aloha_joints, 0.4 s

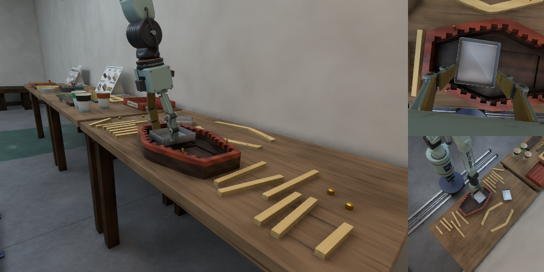R joints 1 43 124 -7 2 9, 729 -13 64, 21 -1 -98, -6 -100 -1, 123. Torso joints 144. Camera 273 -741 307, 64 71 -29, 75 -66 4
[0.017, 0.742, 2.157, -0.117, 0.034, 0.164, 0.70, 0.144]

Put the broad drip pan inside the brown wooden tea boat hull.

[0.018, 0.747, 2.159, -0.087, 0.025, 0.133, 0.65, 0.144]
